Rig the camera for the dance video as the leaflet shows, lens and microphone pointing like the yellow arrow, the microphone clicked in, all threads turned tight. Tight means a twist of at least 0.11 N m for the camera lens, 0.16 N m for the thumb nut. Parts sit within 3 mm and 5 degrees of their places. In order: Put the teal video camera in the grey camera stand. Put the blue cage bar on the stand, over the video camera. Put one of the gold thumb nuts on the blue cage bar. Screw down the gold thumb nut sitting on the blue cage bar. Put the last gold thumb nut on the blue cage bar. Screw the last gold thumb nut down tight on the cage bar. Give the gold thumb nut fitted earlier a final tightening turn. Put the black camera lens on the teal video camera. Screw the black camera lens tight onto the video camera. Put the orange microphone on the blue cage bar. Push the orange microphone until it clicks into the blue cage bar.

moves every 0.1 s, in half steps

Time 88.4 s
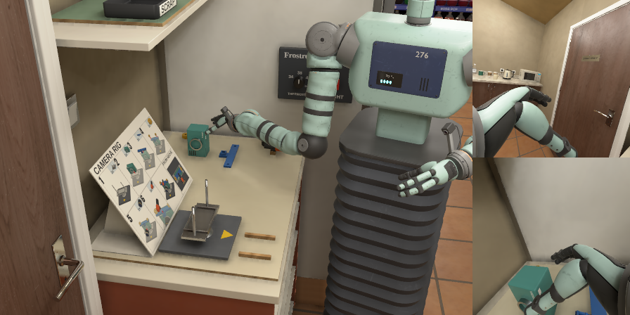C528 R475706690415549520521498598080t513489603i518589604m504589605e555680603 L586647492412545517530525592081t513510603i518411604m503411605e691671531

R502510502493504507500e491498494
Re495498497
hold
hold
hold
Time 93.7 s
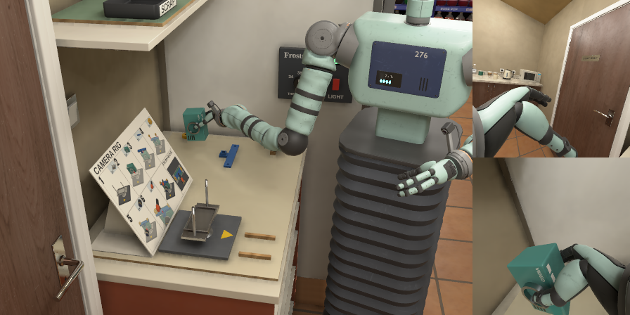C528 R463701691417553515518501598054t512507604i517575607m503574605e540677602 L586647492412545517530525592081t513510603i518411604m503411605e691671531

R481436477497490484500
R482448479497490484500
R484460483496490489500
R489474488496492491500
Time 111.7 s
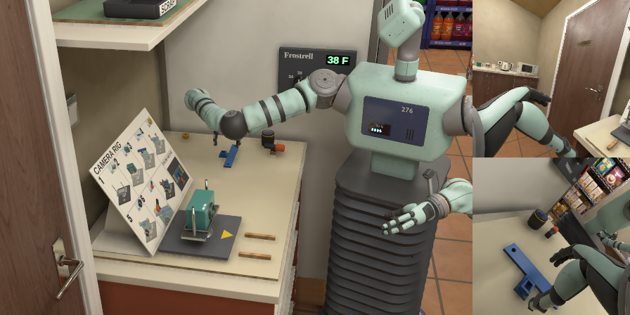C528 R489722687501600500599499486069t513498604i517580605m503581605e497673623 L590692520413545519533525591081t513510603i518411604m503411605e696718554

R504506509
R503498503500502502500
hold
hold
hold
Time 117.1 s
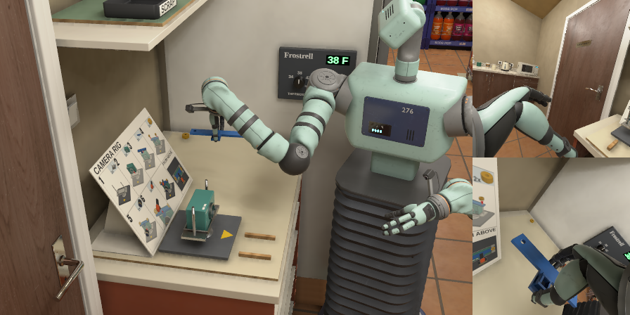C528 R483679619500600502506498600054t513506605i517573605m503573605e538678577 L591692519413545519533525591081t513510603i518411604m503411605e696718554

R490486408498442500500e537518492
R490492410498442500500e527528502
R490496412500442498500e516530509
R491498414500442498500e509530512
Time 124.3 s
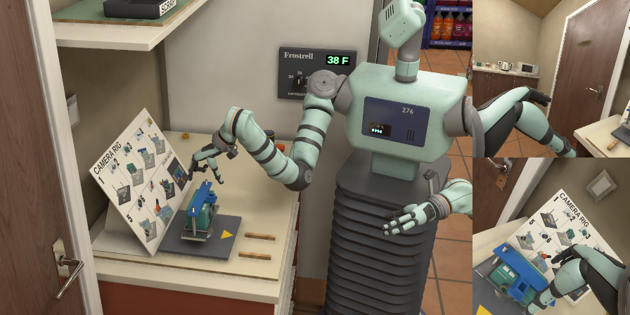C528 R475689570500600501403500524051t513494604i512579606m505536563e542698588 L591692519413545519533525591081t513510603i518411604m503411605e696718554

R484498600500522500500i500491499
R482500611500524500500t500507499i500495500
R481500615500524500500t500504498i500496500
R480502619500522500500t500500499e466518539
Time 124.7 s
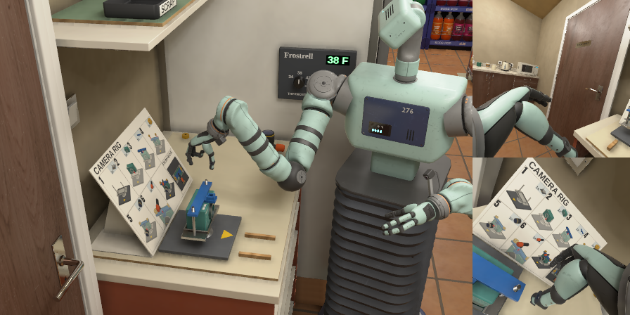C528 R471689593500600500409500541035t513505605i512570605m505536563e538701593 L591692519413545519533525591081t513510603i518411604m503411605e696718554

R480502619502520500500t500504500i501491499m500500499
R482504619502520500500t500501500i500499500m500501500
R481504617500520502500t500507500i500495500m500500499
R481506617500520502500t500502500i500504501m500500501
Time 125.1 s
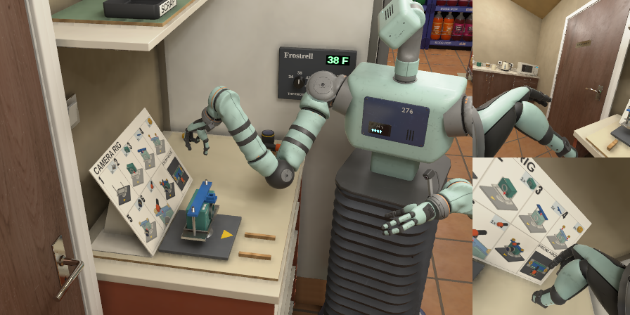C528 R466690619500600500416500554031t513508604i513566605m505537562e530705602 L591692519413545519533525591081t513510603i518411604m503411605e696718554

R481508617502518500500i500503500
R481508617502518500500
R481510615500518500500
R481512615500518502500
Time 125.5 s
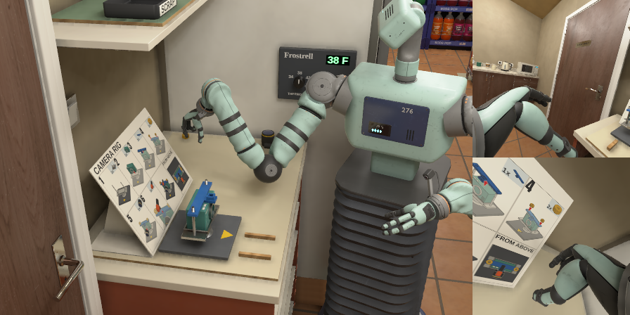C528 R462693645501600500424501565031t513509605i513569605m505537563e522706614 L591692519413545519533525591081t513510603i518411604m503411605e696718554

R481514617502518502500
R483516617502518500500
R483520615500518500500
R482522613500520502500e488508585
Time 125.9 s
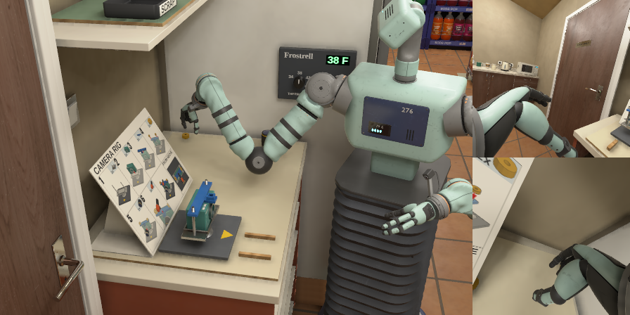C528 R457697670501600500434501575031t513509605i513569605m505537563e516707630 L591692520413545519533525591081t513510603i518411604m503411605e696718554

R482524613500520502500e494508590
R482528613500518502500
R482534613502518502500
R484538610502520502500
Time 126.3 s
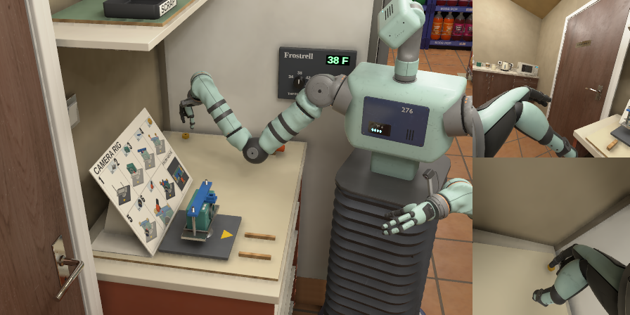C528 R453704695500600500446501584031t513509605i513569605m505537563e515708649 L591692520413545519533525591081t513510603i518411604m503411605e696718554

R485542606500522502500
R486548600500522502500e511494577
R488550591500520502500e514492573
R490546574500516502500
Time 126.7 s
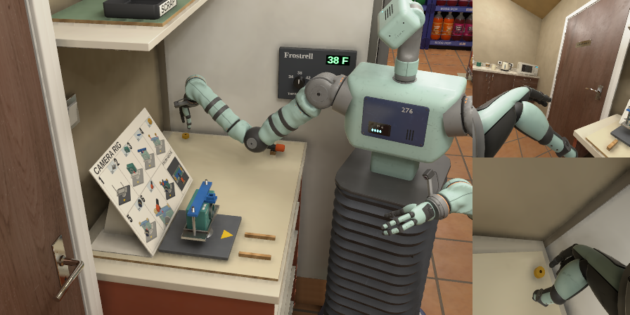C528 R449715717500600499460501592031t513509605i513569605m505537563e516706665 L590692520413545519533525591081t513510603i518411604m503411605e696718554

R492538555500514502500
R496528538502510502500
R499518523502506500500
R501508512
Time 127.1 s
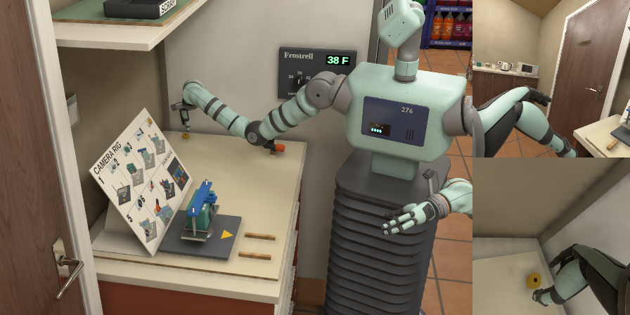C528 R448722726500600500467501594031t513509605i513569605m505537563e517703672 L591692520413545519533525591081t513510603i518411604m503411605e696718554

hold
R502498500500500502500
hold
R502500500
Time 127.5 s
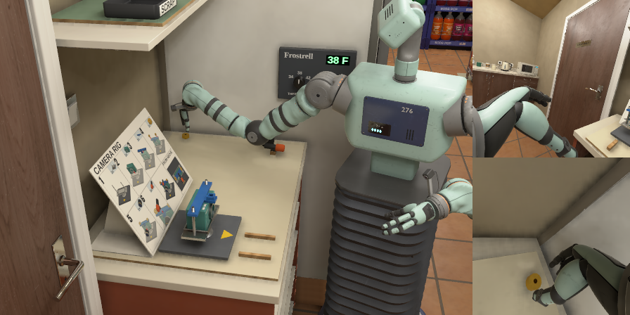C528 R447722727500600500468500595031t513509605i513569605m505537563e517703672 L591692520413545519533525591081t513510603i518411604m503411605e696718554

R502512498
R502526498
R502530498
R502526500
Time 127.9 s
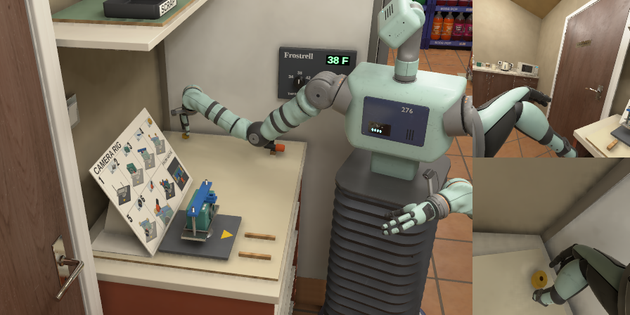C528 R447727726500600500468500595031t513509605i513569605m505537563e519705672 L590692520413545519533525591081t513510603i518411604m503411605e696718554

R502520502
R502516502
R502510500
hold
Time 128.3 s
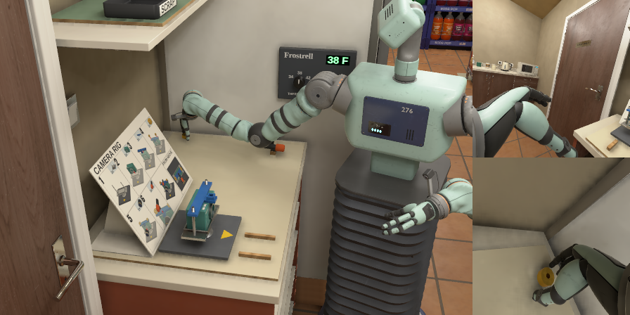C528 R447732726500600500468500595031t513509605i513569605m505537563e520706672 L591692520413545519533525591081t513510603i518411604m503411605e696718554

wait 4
R504496499
hold
hold
hold
Rt500506500i500494500
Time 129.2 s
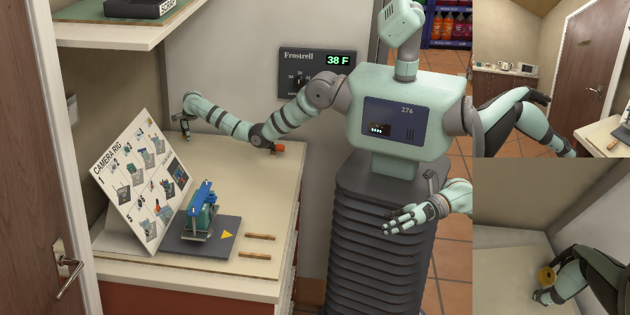C528 R447732726500600500468500595031t513509605i513569605m505537563e520706672 L591692520413545519533525591081t513510603i518411604m503411605e696718554

Rt500511500i500489500
Rt500512500i500488500
Rt500505500i500495500m500500499
Rt500502499i500497499
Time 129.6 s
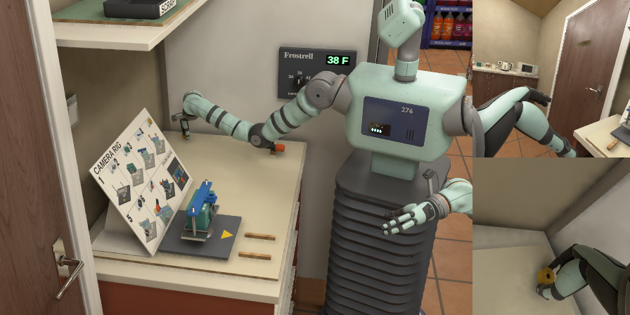C528 R447732726500600500468500595016t513519605i513560605m505536563e520706672 L590692520413545519533525591081t513510603i518411604m503411605e696718554

Rt500505498i501494498m500500497
Rt501510497i502489497
Ri501491498m500500497
R502488500t501511498i501489498m500500497
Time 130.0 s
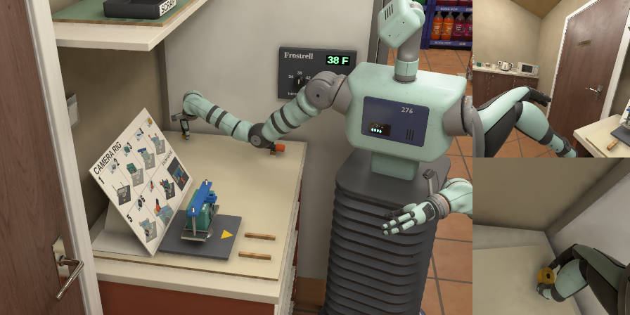C528 R447732726500600500468500595014t513520604i514558604m505537560e520706672 L590692520413545519533525591081t513510603i518411604m503411605e696718554

R502478500
R502466502t500511498i501489498m500500497
R504458501t500512497i501488497
R504460499m500500497
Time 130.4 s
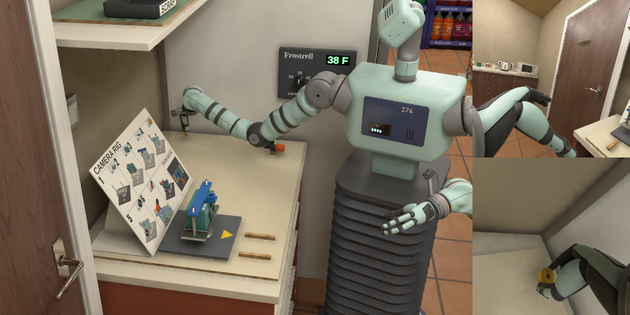C528 R447726726500600500467500595014t513521604i513557605m505537557e518705671 L590692520413545519533525591081t513510603i518411604m503411605e696718554

R502468500
R502480500
R502490502i502487497m500501498
R502494502
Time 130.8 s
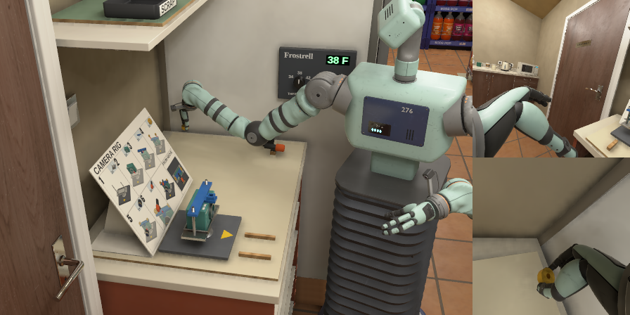C528 R447722726500600500467500595013t513521604i512557605m505537554e517704671 L590692520413545519533525591081t513510603i518411604m503411605e696718554

hold
hold
R504484483500494500500
R506468462500488500500
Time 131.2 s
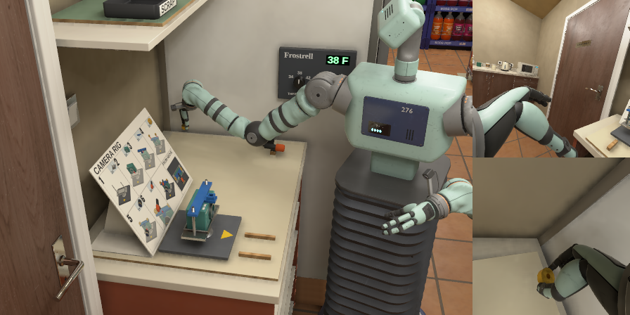C528 R448721725500600500466500594014t513521604i512557605m505538553e517704670 L590692520413545519533525591081t513510603i518411604m503411605e696718554

R509456441500480500500e501514469
R511446422500474500500e501516459
R512444409500472500500
R513448401500472500500
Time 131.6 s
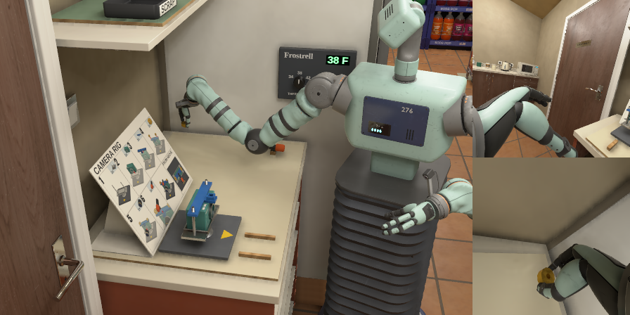C528 R449710709499600501450499586014t513521604i512557605m505538553e516707660 L591692520413545519533525591081t513510603i518411604m503411605e696718554

R513452395500472498500
R515458394500472498500
R515462392498472498500
R514464390498474498500e500498426
